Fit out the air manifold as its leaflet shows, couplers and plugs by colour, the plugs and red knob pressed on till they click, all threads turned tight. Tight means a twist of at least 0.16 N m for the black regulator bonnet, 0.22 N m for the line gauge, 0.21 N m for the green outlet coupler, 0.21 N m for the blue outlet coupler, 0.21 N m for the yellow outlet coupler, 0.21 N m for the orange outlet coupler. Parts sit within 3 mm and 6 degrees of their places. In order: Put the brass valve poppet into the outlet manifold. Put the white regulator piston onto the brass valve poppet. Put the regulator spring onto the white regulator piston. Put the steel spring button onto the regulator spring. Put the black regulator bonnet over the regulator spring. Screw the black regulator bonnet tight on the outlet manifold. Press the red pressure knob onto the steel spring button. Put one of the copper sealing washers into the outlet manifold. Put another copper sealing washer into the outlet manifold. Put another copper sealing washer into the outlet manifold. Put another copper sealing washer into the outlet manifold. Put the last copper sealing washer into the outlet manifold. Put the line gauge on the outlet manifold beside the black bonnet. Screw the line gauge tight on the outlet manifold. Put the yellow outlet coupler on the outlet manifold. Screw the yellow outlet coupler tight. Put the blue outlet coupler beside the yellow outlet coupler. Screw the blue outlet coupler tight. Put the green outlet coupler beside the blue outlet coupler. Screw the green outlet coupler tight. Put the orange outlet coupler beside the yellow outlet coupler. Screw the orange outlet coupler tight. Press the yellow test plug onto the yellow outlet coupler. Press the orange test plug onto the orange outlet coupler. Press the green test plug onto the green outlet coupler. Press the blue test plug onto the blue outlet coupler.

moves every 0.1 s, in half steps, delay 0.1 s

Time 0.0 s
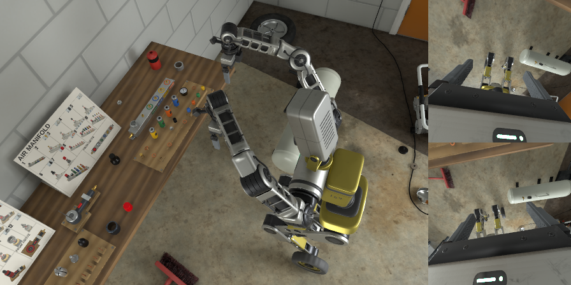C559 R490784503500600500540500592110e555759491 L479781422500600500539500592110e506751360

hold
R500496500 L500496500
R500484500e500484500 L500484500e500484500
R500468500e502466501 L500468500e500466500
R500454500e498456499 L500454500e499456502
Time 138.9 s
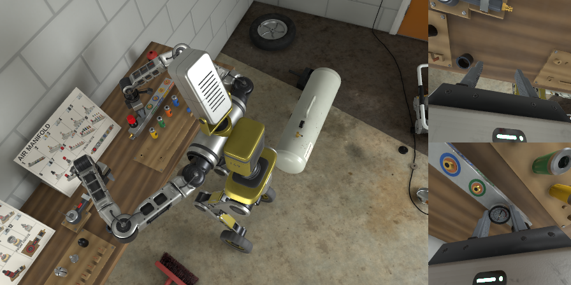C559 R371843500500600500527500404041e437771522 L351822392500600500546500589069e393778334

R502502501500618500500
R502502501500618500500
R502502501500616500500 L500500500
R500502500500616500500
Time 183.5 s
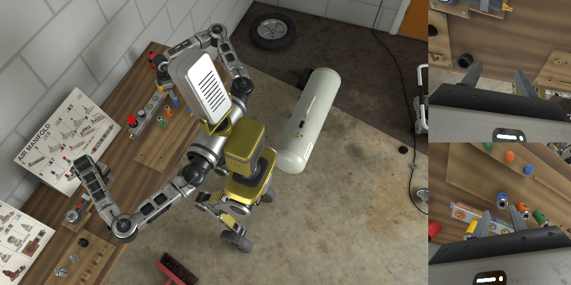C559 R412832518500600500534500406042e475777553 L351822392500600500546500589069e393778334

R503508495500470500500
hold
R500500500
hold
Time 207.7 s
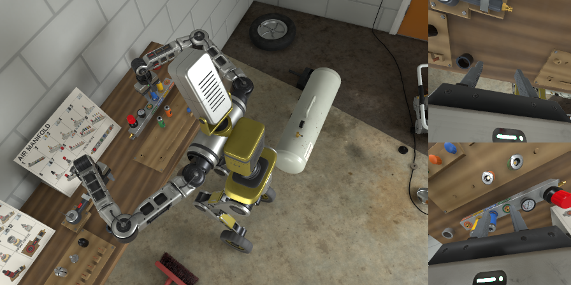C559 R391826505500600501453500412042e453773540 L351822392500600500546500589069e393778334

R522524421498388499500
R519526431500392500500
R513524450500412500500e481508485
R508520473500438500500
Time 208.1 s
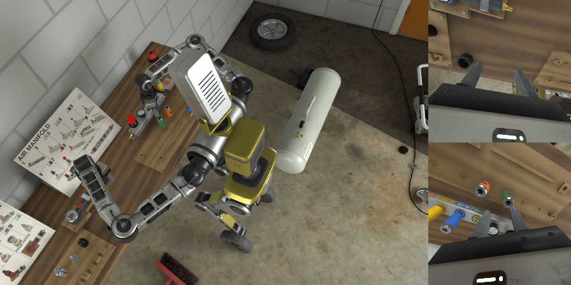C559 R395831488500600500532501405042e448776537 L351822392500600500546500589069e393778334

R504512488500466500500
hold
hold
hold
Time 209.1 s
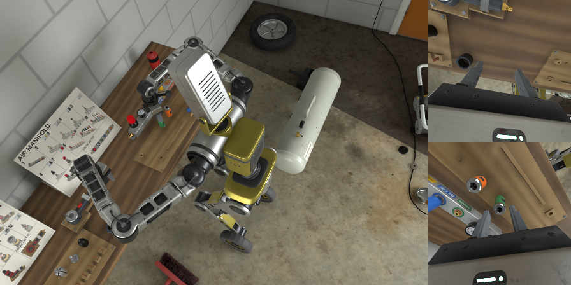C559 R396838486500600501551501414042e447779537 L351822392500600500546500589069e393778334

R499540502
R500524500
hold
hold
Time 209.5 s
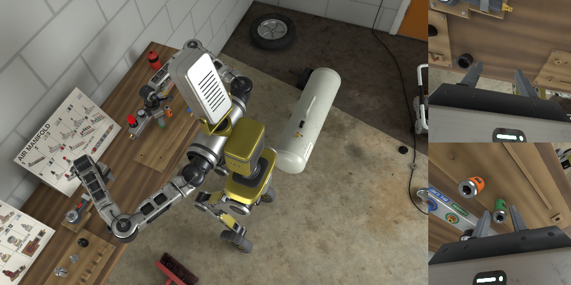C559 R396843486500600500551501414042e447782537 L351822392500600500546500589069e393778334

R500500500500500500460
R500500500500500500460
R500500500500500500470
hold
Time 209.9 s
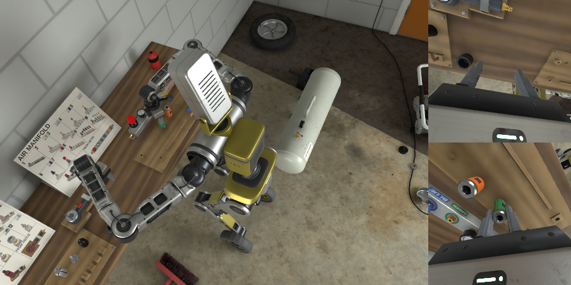C559 R396843486500600501551501414027e447782537 L351822392500600500546500589069e393778334

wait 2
R500488500500466500500
R499474502500430500500
R493462510500408500500
R486454522500396500500
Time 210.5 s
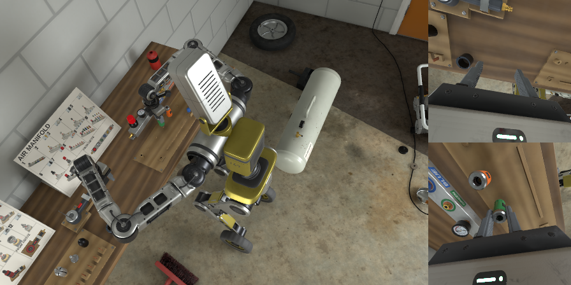C559 R395838487499600501583501444027e447781537 L351822392500600500546500589069e393778334

R477458535498390499500
R470466547500390500500
R464476553500390500500
R463482555502390501500
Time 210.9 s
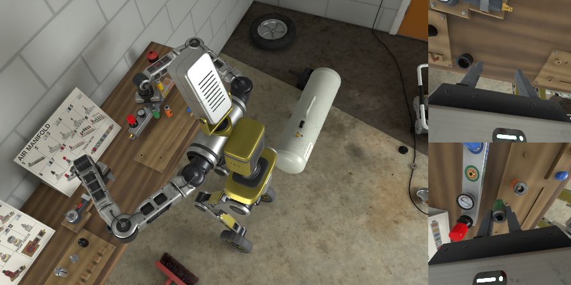C559 R389831496500600499597500523027e448780538 L351822392500600500546500589069e393778334

R463488555502392501500
R463490555502392501500
R465496552500388500500
R469502545500386500500e493498492
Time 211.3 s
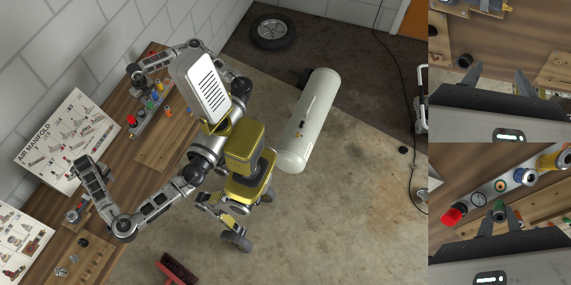C559 R381829508500600499549501587027e447782538 L351822392500600500546500589069e393778334

R477508533502402501500e492500493
R487508520502426501500
R495508509500456500500
hold
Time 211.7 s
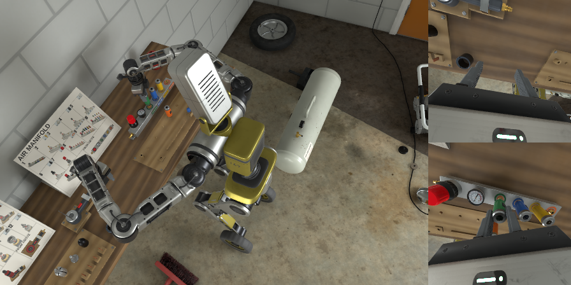C559 R378831514500600499495501600027e446782537 L351822392500600500546500589069e393778334

hold
R500498500
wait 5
R500504500
R499510502
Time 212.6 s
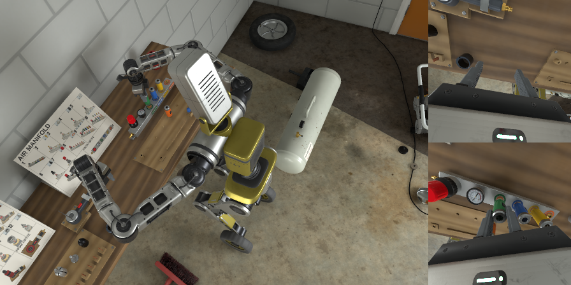C559 R378831514500600499494501600027e446782537 L351822392500600500546500589069e393778334

R501514503
R500516500
R500514500
R500510500
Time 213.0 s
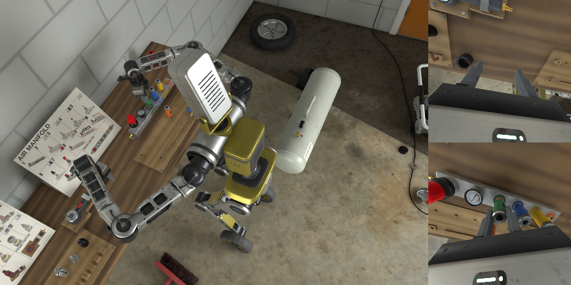C559 R378834514500600499494501600027e446784537 L351822392500600500546500589069e393778334

hold
hold
R500502500
hold
R500502500500526500500
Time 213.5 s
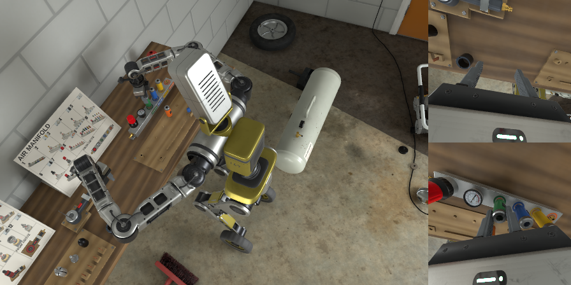C559 R378835514500600499494501600027e446784537 L351822392500600500546500589069e393778334

R500502500500572500500
R500502500500604500500
R500502500500614500500
R500502500500616500500
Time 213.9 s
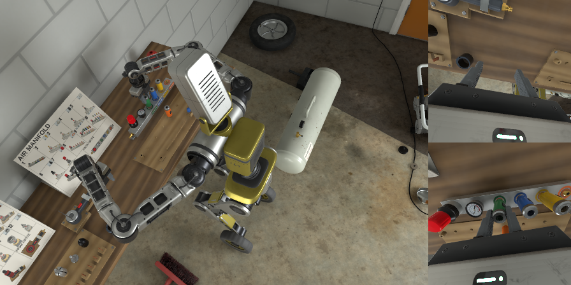C559 R378835514500600500558501581027e446784537 L351822392500600500546500589069e393778334

R500502500500616500500
R500502500500616500500
R500502500500616500500
R500502500500616500500e501488498
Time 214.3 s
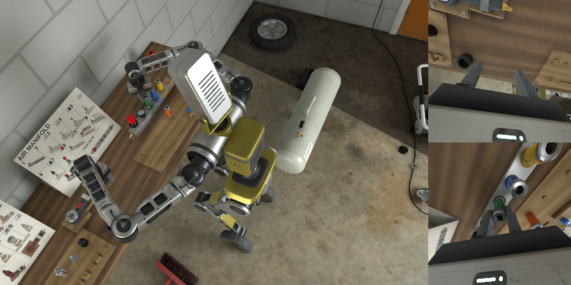C559 R378835514499600500600501508027e446784537 L351822392500600500546500589069e393778334

R500502500501616498500
R500502500501618498500
R500502500500616500500
R500502500500616500500
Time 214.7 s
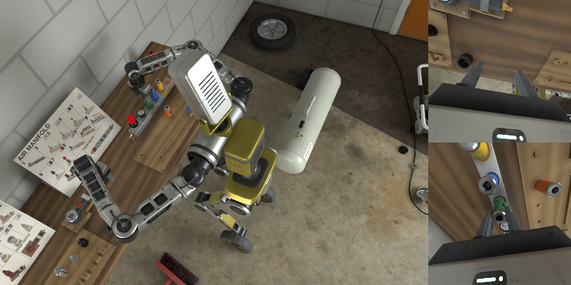C559 R378835514500600500570501429027e446782537 L351822392500600500546500589069e393779334

R500502500500616500500
R500502500500616500500
R501502498500616500500
R501502498500616500500
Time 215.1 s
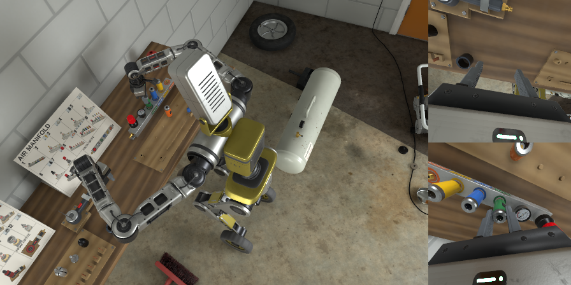C559 R378835514500600501490501400027e446781537 L351822392500600500546500589069e393779334

R501502498500616500500
R500502500500616500500
R500502500500616500500
R500502500500618500500
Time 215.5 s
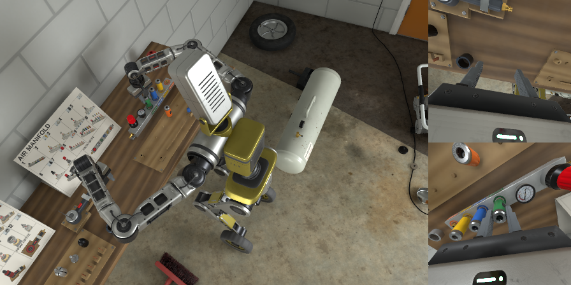C559 R378835514500600500417500444027e446780536 L351822392500600500546500589069e393779334

R498502499500618500500
R498502499500616500500
R500502500500616500500e503486499
R500502500500616500500
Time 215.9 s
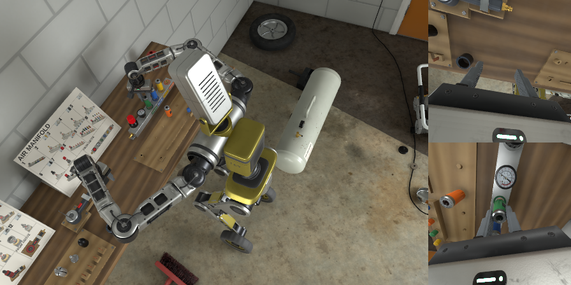C559 R378835514500600500404500528027e446779536 L351822392500600500546500589069e393779334

R500502500500616500500
R500502500500590500500
R498502499500544500500
hold
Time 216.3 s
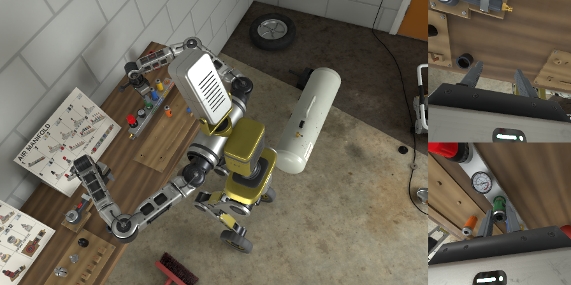C559 R378835514500600500439501579027e446777536 L351822392500600500546500589069e393778334

hold
R500502500500450500511
R500502500500400500500
R498502499500380500500
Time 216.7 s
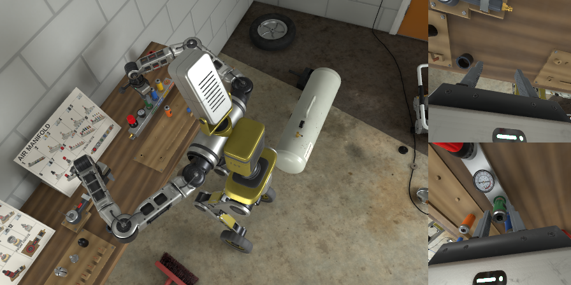C559 R378835514501600500415501553038e446778536 L351822392500600500546500589069e393778334

R498500499499380502500
R500500500500382500500
R502498501500382500500
R500498500500380500500
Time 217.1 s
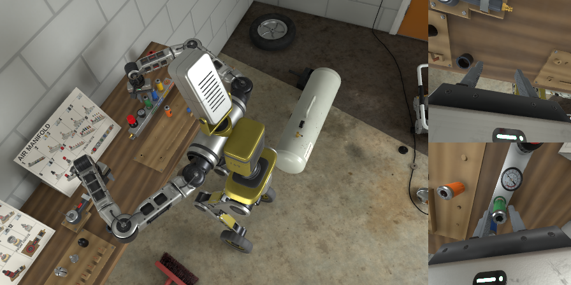C559 R378835514500600500406500466038e446780536 L351822392500600500546500589069e393778334

R500500500500380500500
R500502500500382500500
R500500500500382500500
R500500500499382502500
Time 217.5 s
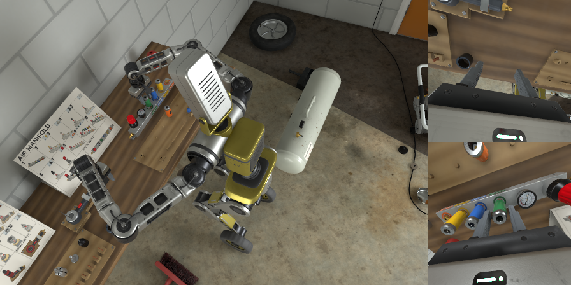C559 R378835514501600500467501405038e446782536 L351822392500600500546500589069e393778334

R500500500499382502500
R500500500500382500500
R500500500500382500500e498498499
R500500500500380500500
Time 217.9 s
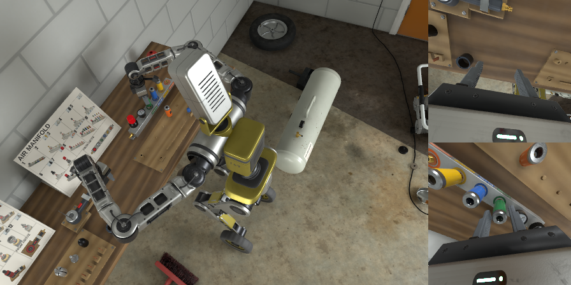C559 R378835514500600500553500415038e446782537 L351822392500600500546500589069e393778334

R500500500500380500500
R500502500500382500500
R500500500500382500500
R500498500500382500500
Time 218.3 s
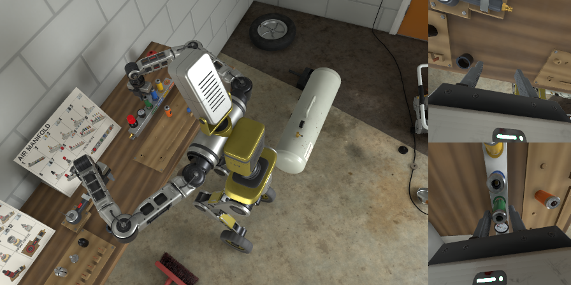C559 R378835514500600500599500488038e446783537 L351822392500600500546500589069e393778334

R500500500500382500500
R500500500500382500500
R500500500500380500500
R500500500500380500500
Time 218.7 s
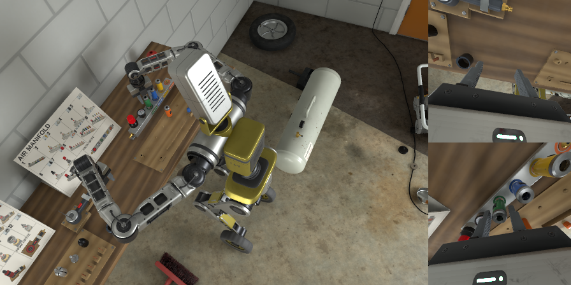C559 R378835513500600500571500570038e446784537 L351822392500600500546500589069e393778334

R500502500500398500462
R500500500500482500500
R500500500500570500500e498492499
R500500500500610500500
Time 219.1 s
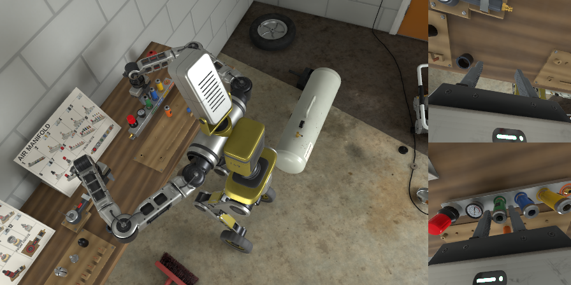C559 R378835514500600500559500581038e446784537 L351822392500600500546500589069e393778334

R500500500500618500500
R500500500500620500500
R499500502500620500500
R499500502500618500500
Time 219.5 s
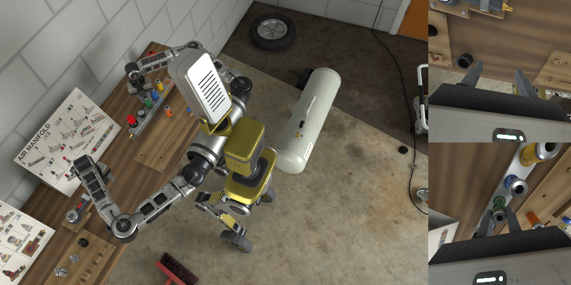C559 R378835513500600500600500505027e446784537 L351822392500600500546500589069e393778334

R500500500500620500500
R500500500500620500500
R500500500500618500500e503488499
R502500501500618500500
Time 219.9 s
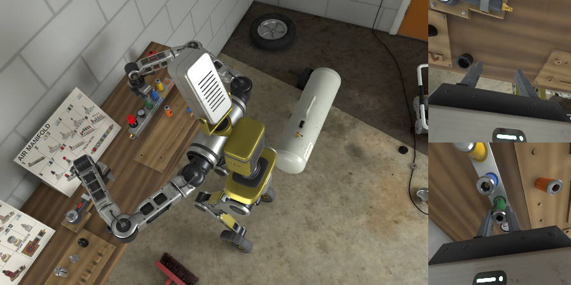C559 R378835514500600500566500425027e446782537 L351822392500600500546500589069e393778334

R502500501500620500500
R502500501500620500500
R502500501500620500500
R501500498500620500500
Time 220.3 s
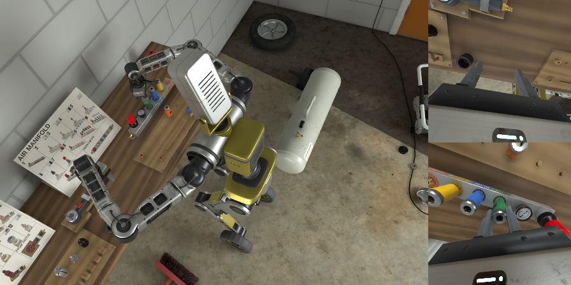C559 R378835514500600500483500402027e446781537 L351822392500600500546500589069e393778334

R501500498500618500500
R501500498500618500500
R501500498500620500500
R501500498500620500500
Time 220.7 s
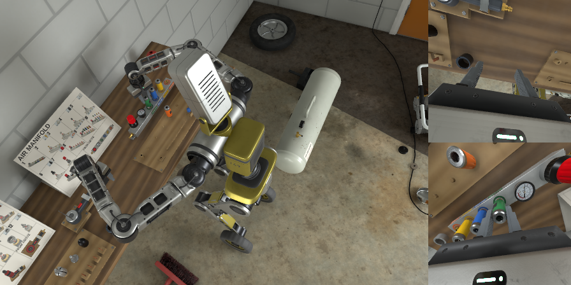C559 R378835514500600500412500452027e446781537 L351822392500600500546500589069e393778334

R501500498500618500500
R501500498500618500500e501488498
R501500498500620500500
R499500497500620500500
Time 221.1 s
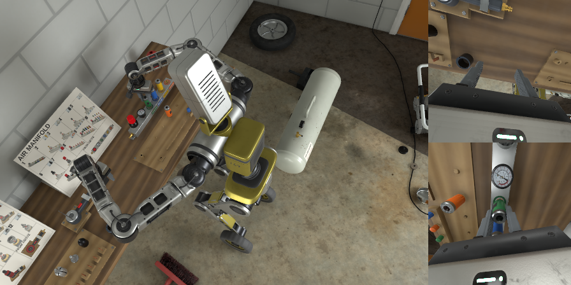C559 R378835514500600500408500539027e447779536 L351822392500600500546500589069e393778334

R499500497500610500500
R499500497500568500500
R498500499500524500500
R498500499500504500500
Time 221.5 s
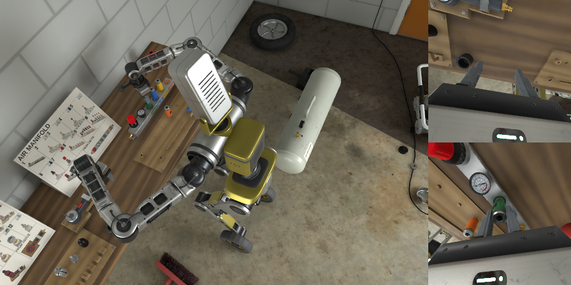C559 R378835514500600500440500580027e447778536 L351822392500600500546500589069e393778334

hold
R498500499500492500511
R498500499500450500500
R500500500500404500500
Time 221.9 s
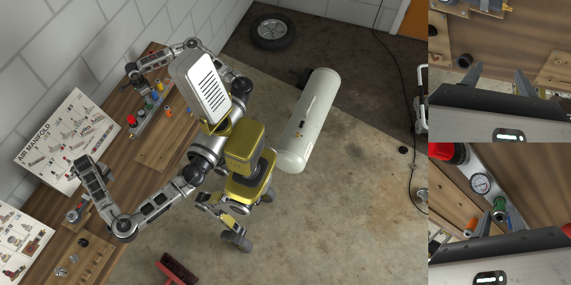C559 R378835514500600500429500570038e446778536 L351822392500600500546500589069e393778334

R500500500500384500500
R500500500500382500500
R500500500500382500500
R500500500500380500500
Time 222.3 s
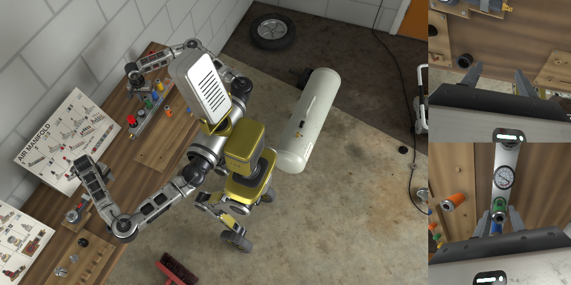C559 R378835513500600500401500490038e446780536 L351822392500600500546500589069e393778334

R502500501500380500500
R500500500500380500500
R499500502500382500500
R499500502500382500500e500500500
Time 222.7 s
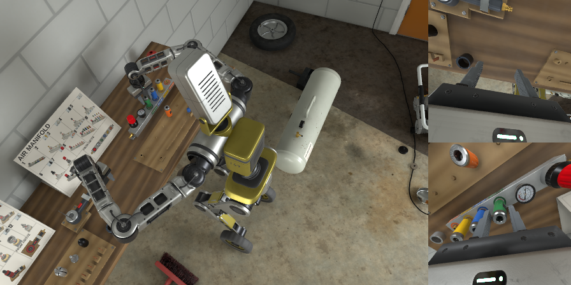C559 R378835514501600500446500416038e446782537 L351822392500600500546500589069e393778334

R500500500499380502500
R501500498499380502500
R500500500500382500500
R500500500500382500500
